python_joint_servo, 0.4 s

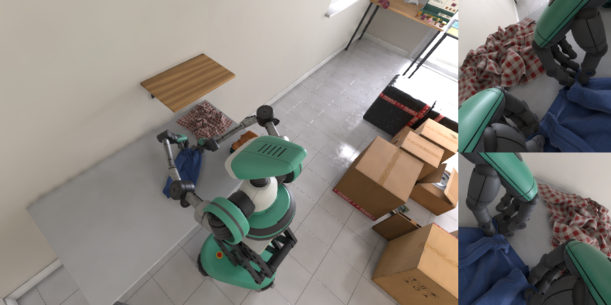R joints 110 38 -112 114 49 -78 114, 539 -100 17, 5 10 -99, 90 -45 0, 0, tips 16 44 121, 20 59 125, 4 60 124, -13 57 122, -27 59 110. L joints 77 1 -41 45 70 -80 -53, 626 -42 16, -9 -2 -100, -13 99 -1, 0, tips 16 -45 121, 20 -60 124, 4 -60 124, -13 -57 122, -28 -59 110. Torso joints 164. Base. Camera -89 515 1225, 33 -49 -80, -73 -67 11
right.servo_j([1.920, 0.665, -1.947, 1.991, 0.859, -1.361, 1.993])
right.gripper.move(0.000)
right.move_thumb(0.016, 0.044, 0.121)
right.move_index(0.020, 0.059, 0.125)
right.move_middle(0.004, 0.060, 0.124)
right.move_ring(-0.013, 0.057, 0.122)
right.move_little(-0.027, 0.059, 0.110)
left.servo_j([1.336, 0.009, -0.721, 0.779, 1.225, -1.401, -0.930])
left.gripper.move(0.000)
left.move_thumb(0.016, -0.045, 0.121)
left.move_index(0.020, -0.060, 0.124)
left.move_middle(0.004, -0.060, 0.124)
left.move_ring(-0.013, -0.057, 0.122)
left.move_little(-0.028, -0.059, 0.110)
torso.move(0.164)
base.move(0.000, 0.000, 0.000)

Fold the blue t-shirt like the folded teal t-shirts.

right.servo_j([1.914, 0.665, -1.951, 1.993, 0.861, -1.359, 1.996])
right.move_thumb(0.019, 0.069, 0.108)
right.move_index(0.020, 0.041, 0.118)
right.move_middle(0.004, 0.052, 0.122)
right.move_ring(-0.012, 0.055, 0.122)
right.move_little(-0.027, 0.057, 0.110)
left.servo_j([1.335, 0.011, -0.723, 0.771, 1.222, -1.401, -0.935])
left.move_thumb(0.019, -0.068, 0.108)
left.move_index(0.020, -0.043, 0.118)
left.move_middle(0.004, -0.051, 0.121)
left.move_ring(-0.013, -0.056, 0.122)
